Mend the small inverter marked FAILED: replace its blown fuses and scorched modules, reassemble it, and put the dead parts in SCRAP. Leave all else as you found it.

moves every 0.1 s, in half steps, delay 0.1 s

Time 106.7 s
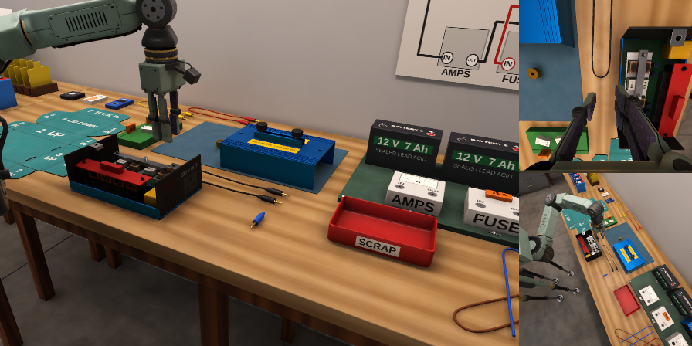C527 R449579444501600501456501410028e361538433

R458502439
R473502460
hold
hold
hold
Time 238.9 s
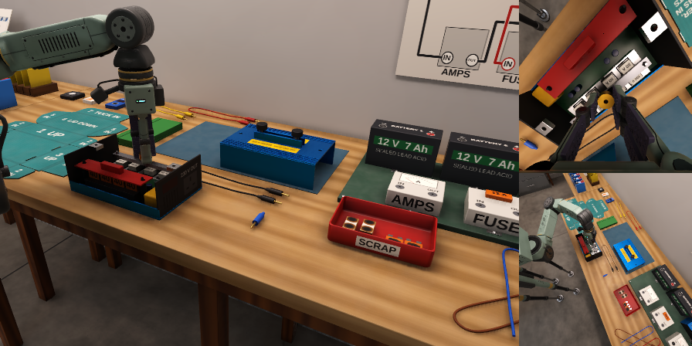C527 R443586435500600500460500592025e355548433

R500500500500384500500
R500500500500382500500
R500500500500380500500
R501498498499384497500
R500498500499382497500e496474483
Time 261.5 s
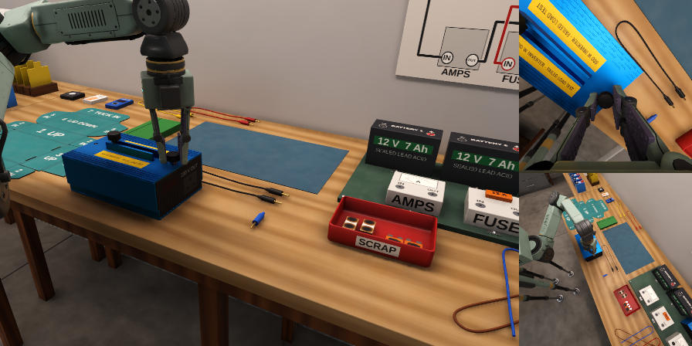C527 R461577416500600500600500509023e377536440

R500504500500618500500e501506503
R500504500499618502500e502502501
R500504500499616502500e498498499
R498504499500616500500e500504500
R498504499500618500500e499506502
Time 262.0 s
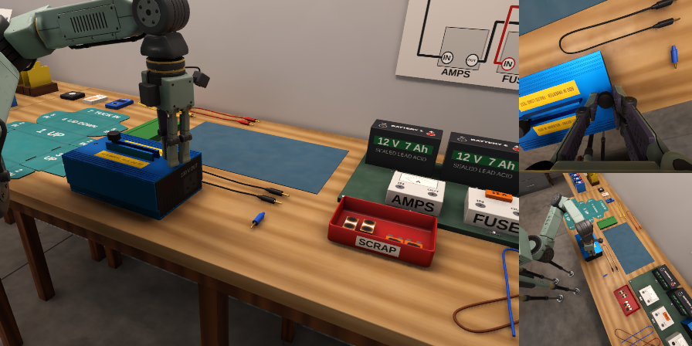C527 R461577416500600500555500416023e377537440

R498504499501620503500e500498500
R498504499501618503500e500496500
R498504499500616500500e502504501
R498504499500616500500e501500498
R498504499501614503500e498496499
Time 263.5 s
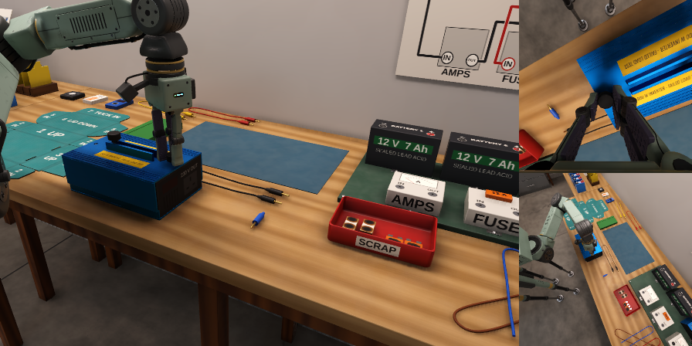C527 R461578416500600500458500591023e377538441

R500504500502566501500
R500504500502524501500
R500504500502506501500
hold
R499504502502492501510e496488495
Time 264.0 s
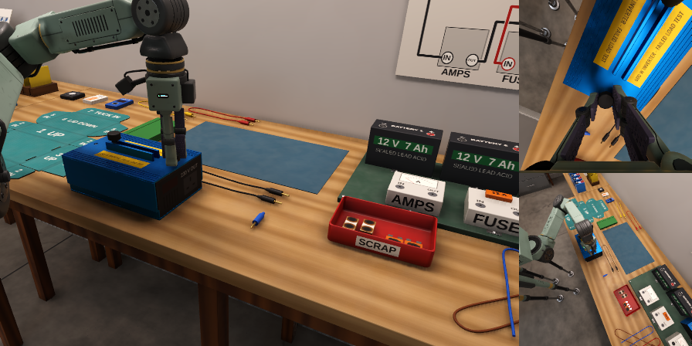C527 R461578416500600500497500600023e378540441

R500504500500450500508e486466484
R500502500500406500500
R500500500502386501500
R500498500500382500500e487454476
R500500500501382498500e492484490
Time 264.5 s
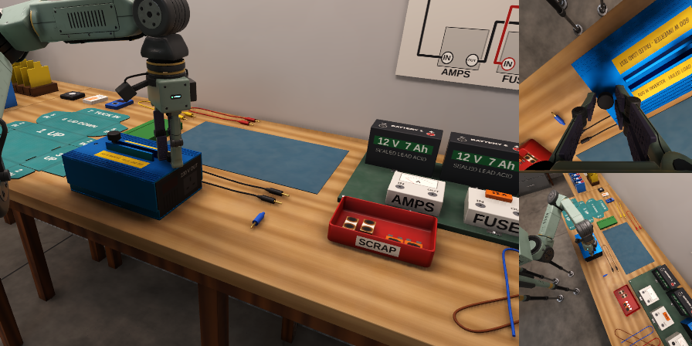C527 R461578416499600501433499574031e374528436

R499500502501382498500e496494495
R500500500500382500500e498498499
R500498500500382500500e502506504
R500500500501380498500e501506503
R500500500501384498500e498494496
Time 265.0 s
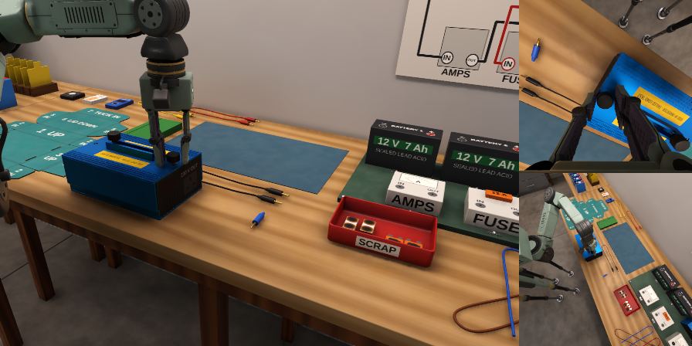C527 R461578416500600501404500472031e374528435

R500500500500380500500e499494497
R500500500500382500500e501504503
R500500500501382498500e499504502
R500500500501380498500e499502502
R500500500500380500500e497500501
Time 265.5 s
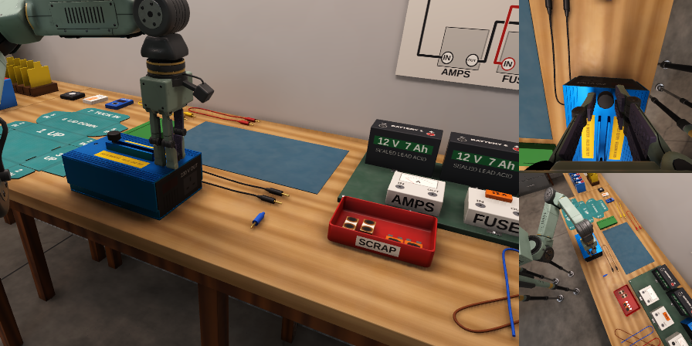C527 R461578416500600501483501401031e374527435

R500500500500382500500e500500500
R500500500501382498500e501508503
R500500500501378498500e500502500
R500500500500382500500e498492496
R500500500500380500500e498496499
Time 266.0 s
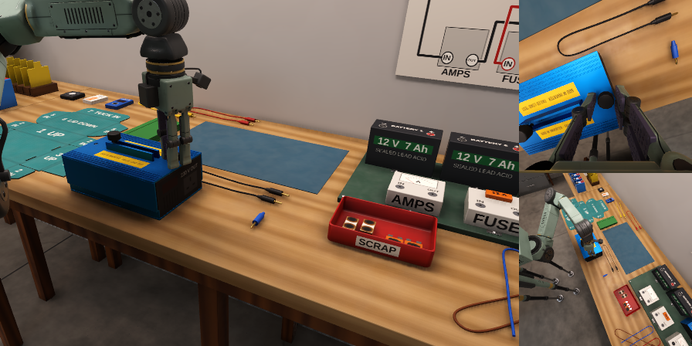C527 R461578416500600501582501443031e374527435

R500500500501382498500e500506504
R500500500501382498500e500500500
R501500498498382499500e499492494
R501500498498400499469e499492494
R500498500500480500500e505518510
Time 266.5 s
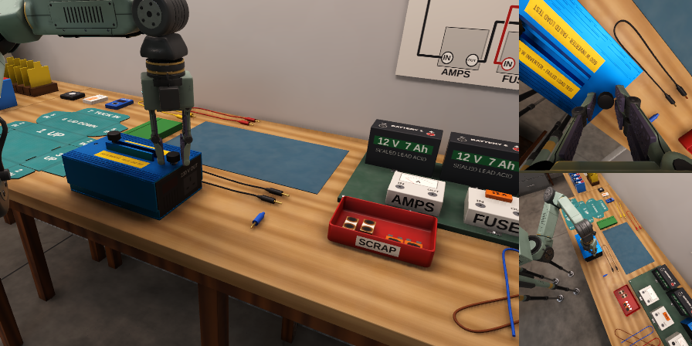C527 R461578416500600500588500547031e374526435

R499500502502568501500
R500502500499610502500e523566535
R500502500499618502500e512542522
R500502500500622500500e503514507
R500502500500620500500e501508503
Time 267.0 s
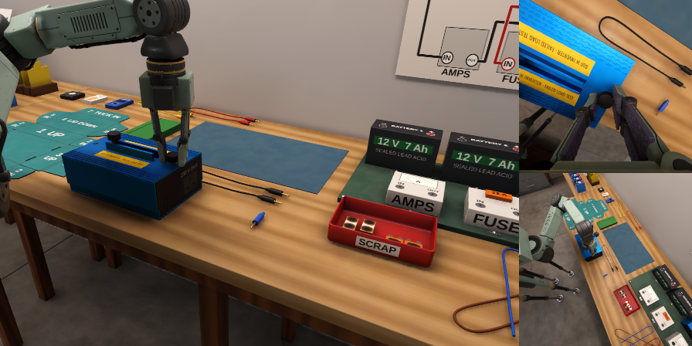C527 R461578416500600500597500478023e377536440

R500502500499616502500e502502501
R500502500499618502500e498498499
R500502500500618500500e502504501
R500502500500620500500e502504501
R500502500499620502500e500498500
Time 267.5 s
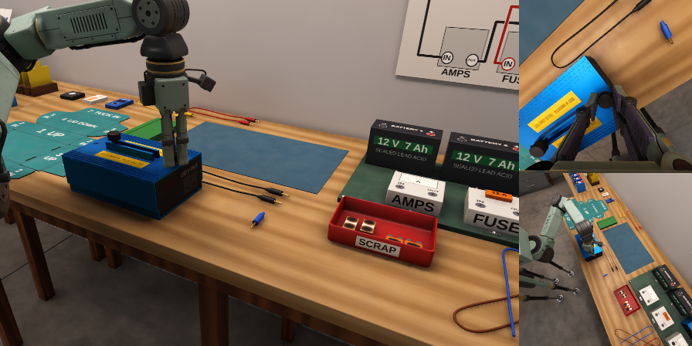C527 R461578416500600501522500402023e377537440

R500502500499616502500e502502501
R498502499500616500500e498500499
R498502499500620500500e499496497
R498502499501618503500e499490497
R498502499501618503500e502500501
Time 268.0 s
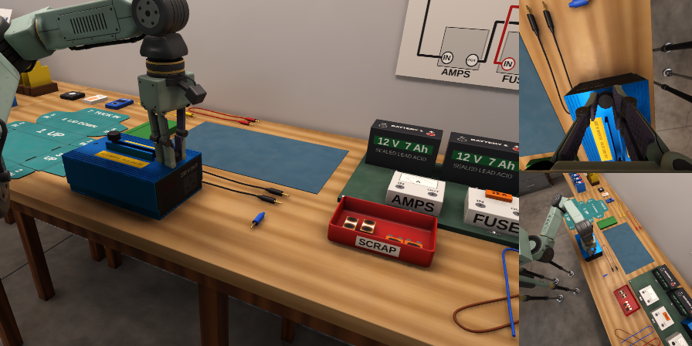C527 R462578416500600500429500429023e377537440

R498502499502618501500e501506503
R498502499499620502500e500500500
R498502499501620503500e500498500
R497502501501618503500e503504502
R499502502501620503500e502500501
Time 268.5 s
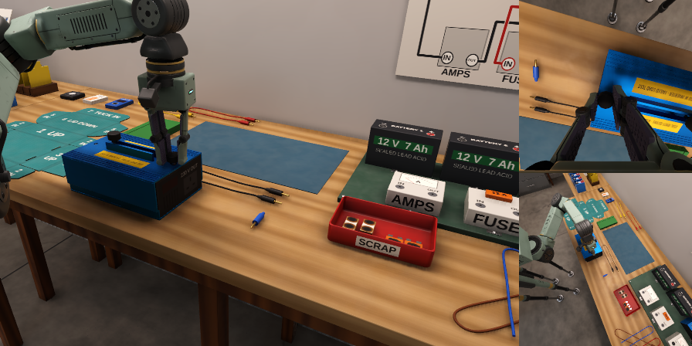C527 R462578416500600501410500543023e377538440

R499502502501618503500e500496500
R499502502501618503500e504508505
R499502502501610503500
R499502502502572501500
hold
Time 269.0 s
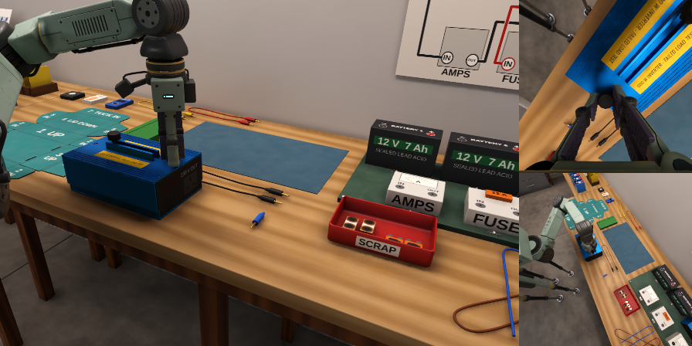C527 R461578416500600500492500600023e379542442

hold
hold
R499502502502450501510e487466487
R499502502502400501508
R499502502502382501500
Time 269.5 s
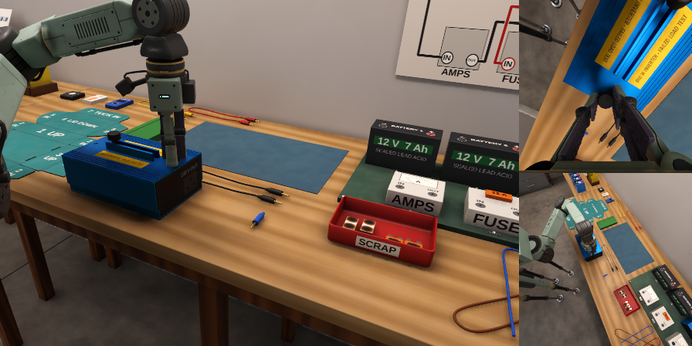C527 R461578416500600500472500596026e377536440

R500500500501380498500e480432464
R500498500501382498500e485454474
R500498500501382498500e497490493
R500500500498382499500e498500499
R500500500498380499500e498498499
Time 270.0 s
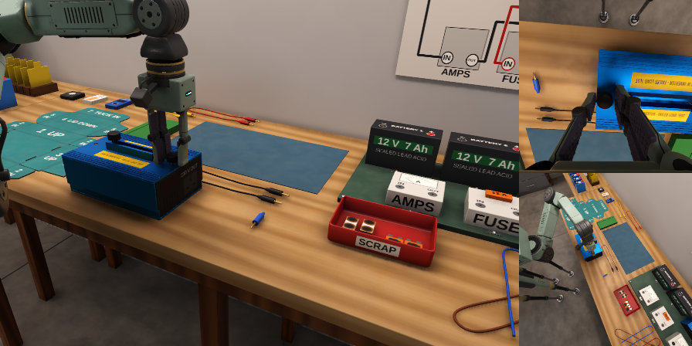C527 R461578416500600501401500517031e374527435

R500498500501380498500e501504503
R500500500501384498500e502504501
R500500500500384500500e500494496
R500500500500380500500e499494497
R500500500500382500500e501504503
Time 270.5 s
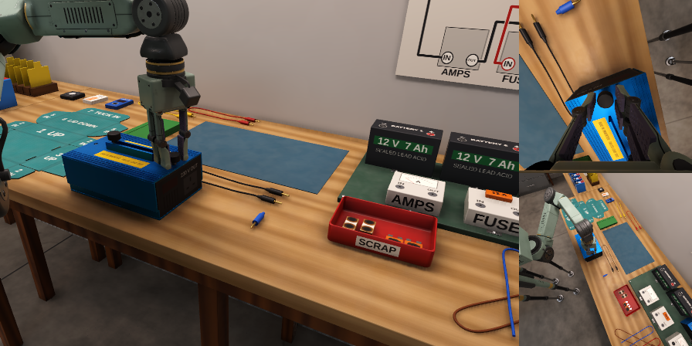C527 R461578416500600501442500418031e374527435

R500500500500380500500e501504503
R500500500501382498500e501506503
R501500498501382498500e498498499
R500500500500380500500e501496498
R500500500500382500500e502506504
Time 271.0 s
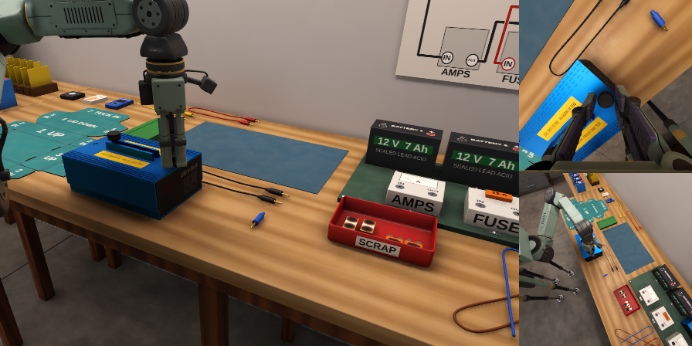C527 R461578416500600501539501408031e374527435

R500500500500382500500e501504503
R500500500500384500500e498492496
R500500500501382498500e498494496
R500500500501382498500e501506503
R500500500500384500500e502502501
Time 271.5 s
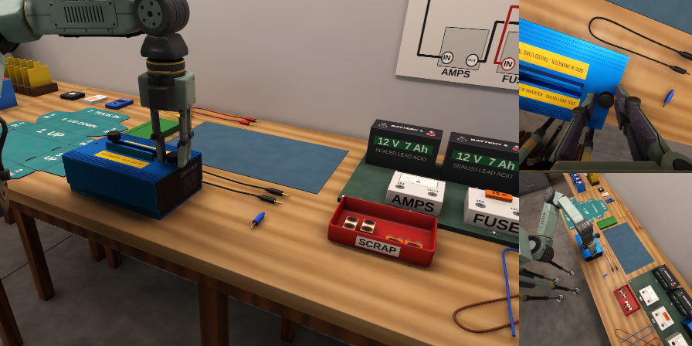C527 R461578416500600501600500506031e374527435

R500500500500398500469e501498498
R500500500500480500500
R500498500500570500500e514550527
R500500500499612502500
R500500500500620500500e515538518
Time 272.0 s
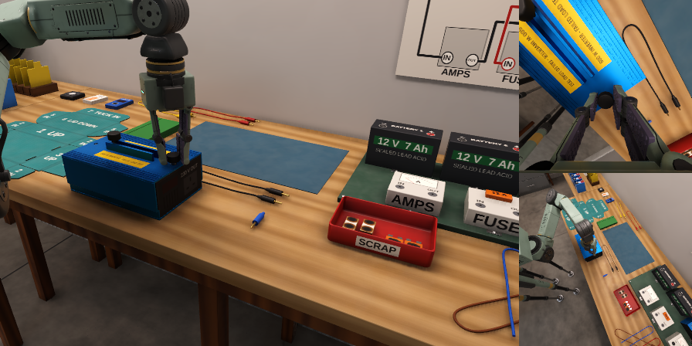C527 R461578416500600501597500524024e376535440

R500500500500620500500e503514507
R500500500499620502500e500498500
R498500499499620502500e498498499
R498500499500618500500e498496496
R498500499500618500500e498500499
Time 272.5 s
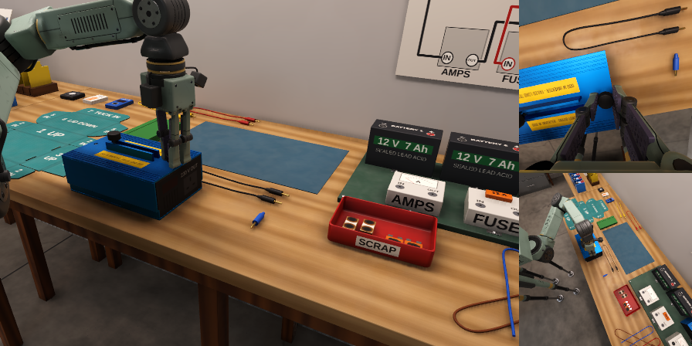C527 R462578416500600500563500422023e377537440

R498500499499620502500e501504503
R498500499499620502500e502500501
R498500499501616503500e500496500
R498500499501618503500e503502502
R497500501499620502500e502504501
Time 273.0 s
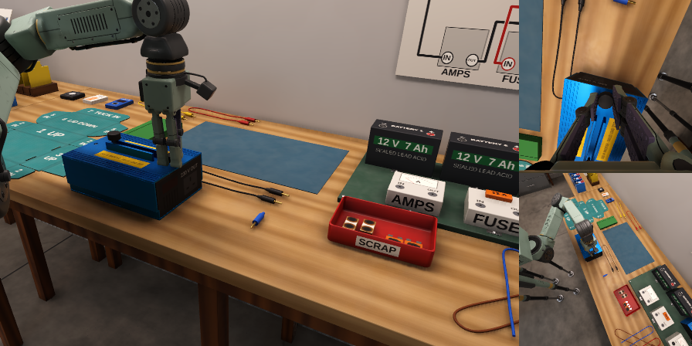C527 R462578416500600500458500409023e377537440

R497500501499622502500e498498499
R497500501499620502500e500500500
R497500501501618503500e500498500
R499500502502620501500e499494497
R499500502501616503500e499490497
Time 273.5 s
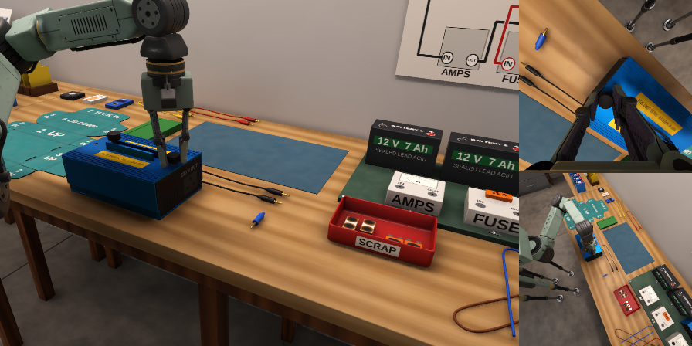C527 R462578416500600500400500500023e377537440

R499500502501618503500e502498501
R499500502502620501500e503504502
R499500502502618501500e501496498
R499500502502620501500e506512506
R499500502502610501500
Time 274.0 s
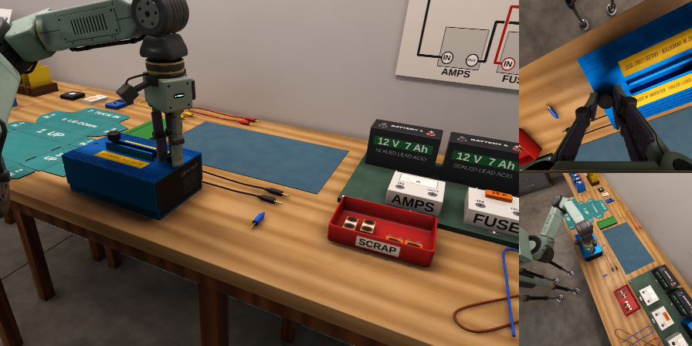C527 R461578416500600500457500590023e377539441

R500500500502566501500
R500500500502526501500
hold
hold
R500500500502450501510e488468488
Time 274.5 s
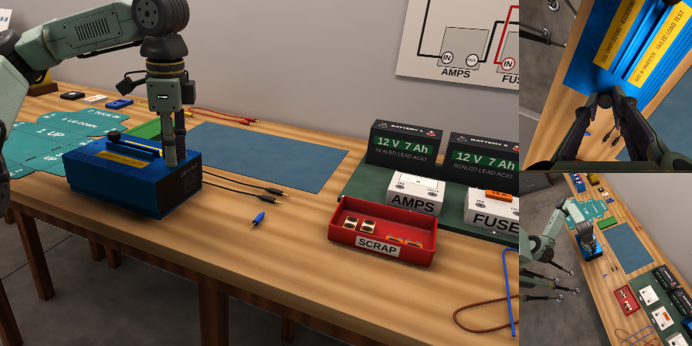C527 R461578416500600500497500600023e379543443

R500500500502400501508
R500500500502382501500e477432469
R500500500501380498500
R499498502501382498500e486460477
R500498500501382498500e493480489
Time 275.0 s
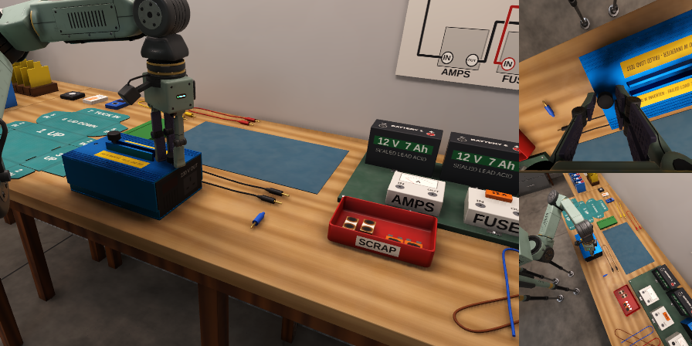C527 R461578416500600501418499557031e374528436

R500500500498384499500e498494496
R500500500498382499500e499502502
R500500500501382498500e501506503
R500500500501380498500e499498497
R500500500500380500500e499496497
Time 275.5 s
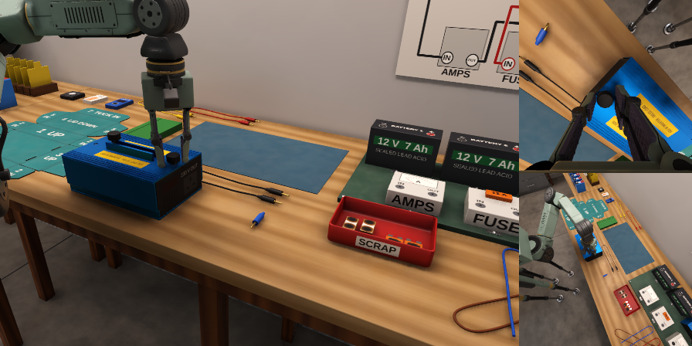C527 R461578416500600501413500451031e374527435

R500500500500384500500e502500501
R500500500500382500500e501504503
R500500500501382498500e502506504
R500500500501382498500e501498498
R500500500500380500500e499496497
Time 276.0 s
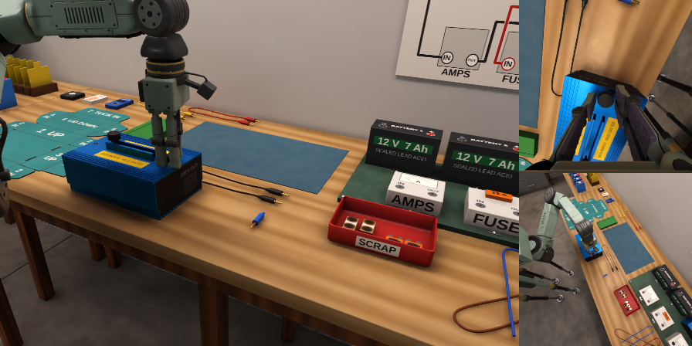C527 R461578416500600501506501400031e374527435

R500500500500382500500e500500500
R500500500501380498500e501504503
R500500500501382498500e498498499
R500500500500382500500e499496497
R500498500500380500500e501504503
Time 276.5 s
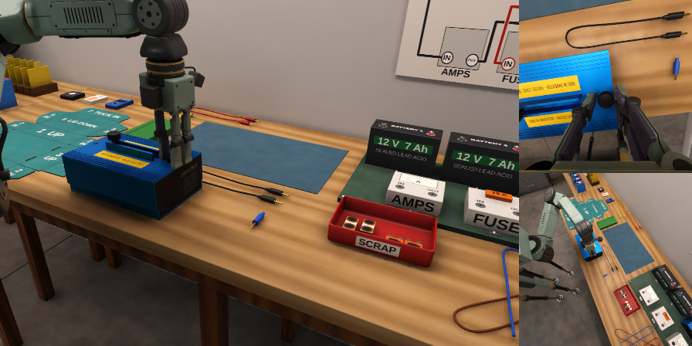C527 R461578416500600501593500462031e374527435

R501498498500382500500e501502503
R501500498501382498500e498492496
R500500500500398500468e499502502
R500500500500482500500
R500500500500570500500e514556530
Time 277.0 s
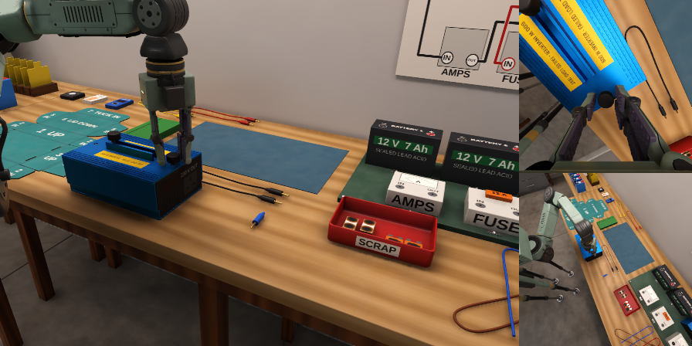C527 R461578416500600501583500556028e374529436

R500502500500612500500
R500502500499620502500e510536518
R500502500499620502500e502502501
R500502500500620500500e500502500
R500502500500618500500e501508503
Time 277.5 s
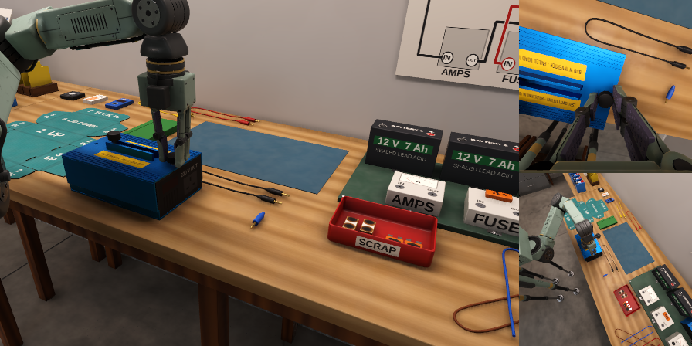C527 R461578416500600501590500457024e377537440

R500502500499620502500e500500500
R500502500499620502500e496490495
R500502500500620500500e497496498
R500502500500620500500e501506503
R500502500502618501500e500500500
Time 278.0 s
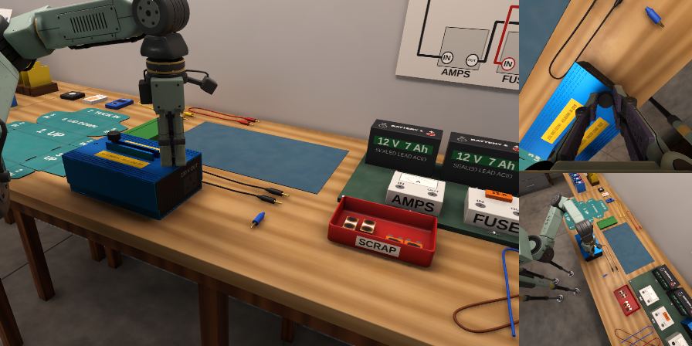C527 R461578416500600500500500400024e377537440

R498502499502616501500e498498499
R498502499502618501500e503504502
R498502499501620503500e502500501
R500502500499620502500e498496499
R500502500499618502500e501504503
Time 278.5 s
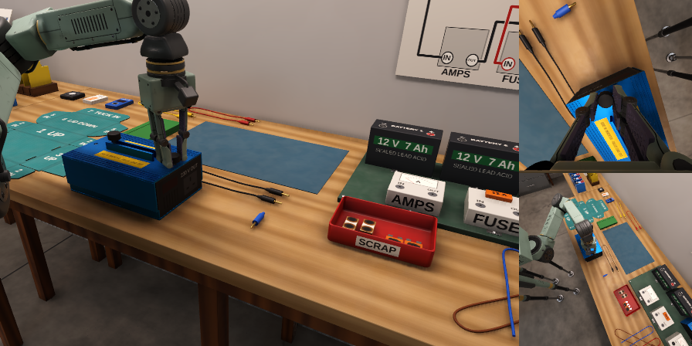C527 R462578416500600501410500456024e377537440

R498502499500620500500e502504501
R497502501500616500500e499498497
R499502502500618500500e496492495
R499502502500620500500e498500499
R500502500502618501500e502502501
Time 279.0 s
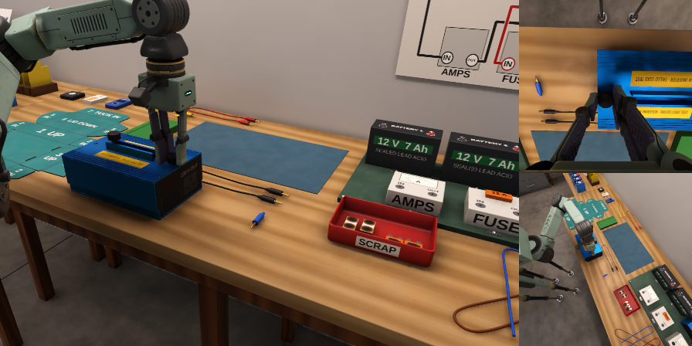C527 R461578416500600500415500553024e377537440

R500502500502620501500e510522511
R499502502499612502500e513530513
R499502502499566502500
R499502502500522500500
R500502500500504500500
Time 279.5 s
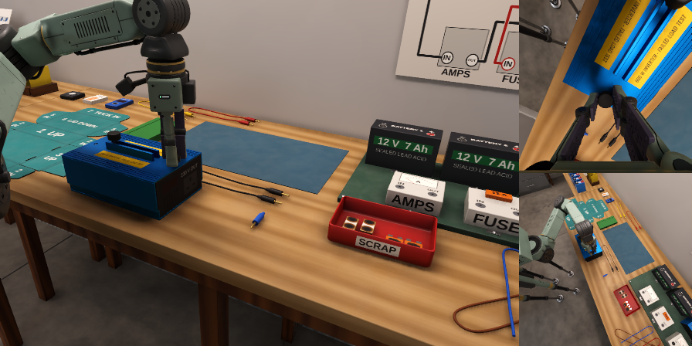C527 R461578416500600500497500600024e379541442

hold
R499502502500492500510e493490496
R499502502500450500508
R500500500500404500500
R500498500501386498500
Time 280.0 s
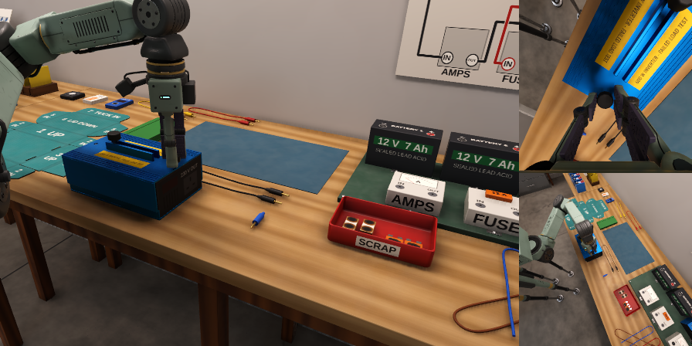C527 R461578416500600500472499596032e376536440

R500500500501380498500
R500500500500380500500e488460478
R500500500500380500500e497488493
R500500500499380497500e498502499
R500500500501382498500e497502501
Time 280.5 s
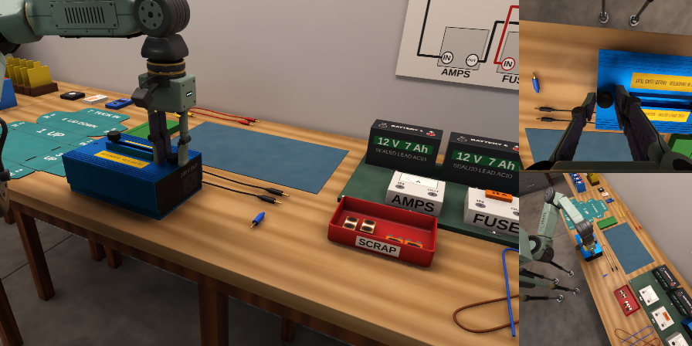C527 R461578416499600501401499517032e374527435

R500500500501380498500e500500500
R501500498500382500500e501504503
R500500500498382499500e500500500
R500500500501382498500e498500499
R500500500500384500500e498498499
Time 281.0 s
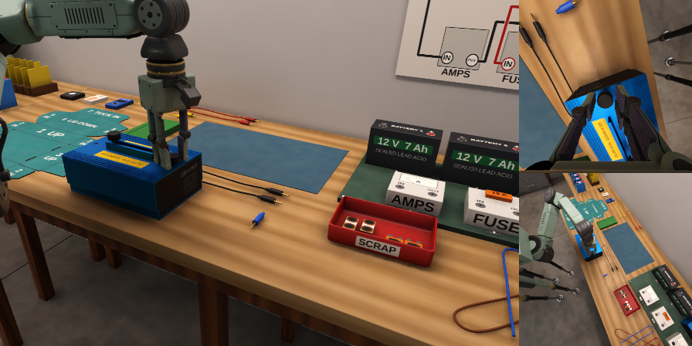C527 R461578416500600500443500418032e374527435

R500500500500382500500e502502501
R500500500500380500500e502506504
R500500500501382498500e500500500
R500500500501380498500e498494496
R500502500500382500500e500500500
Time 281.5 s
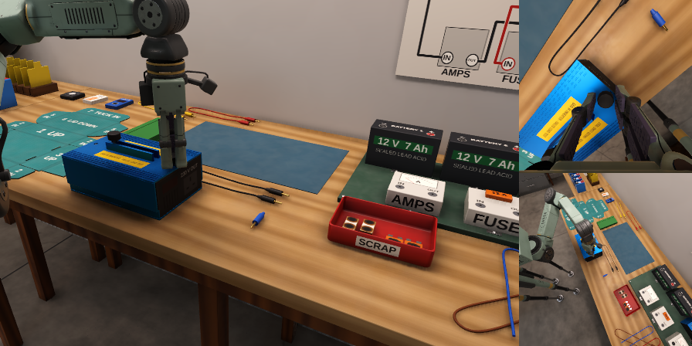C527 R461578416500600501548501413032e374527435

R500502500500380500500e502506504
R500500500500380500500e500500500
R500500500500380500500e498498499
R500500500500382500500e499502502
R500500500501384498500e501504503
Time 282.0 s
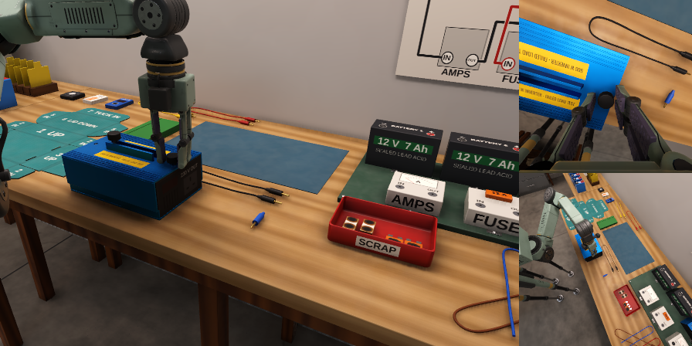C527 R461578416500600500600500507032e374528435

R500500500501398498468e500494496
R500500500500480500500
R500500500499572502500
R500500500499612502500e521566534
R500502500500618500500e511542521
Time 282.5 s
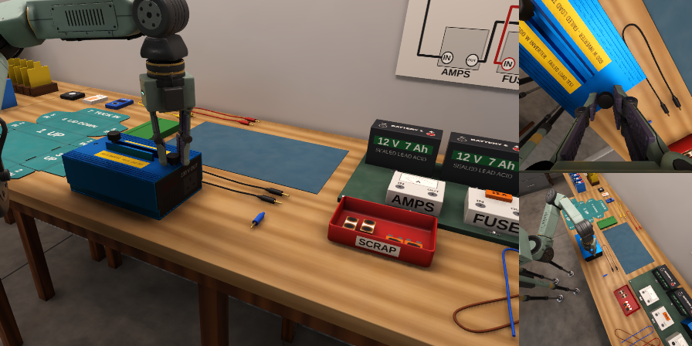C527 R461578416500600500594500533025e375531437

R500502500500618500500e503514507
R500502500500618500500e502508504
R500502500499618502500e502502501
R498502499499620502500e497496498
R498502499499618502500e499504502
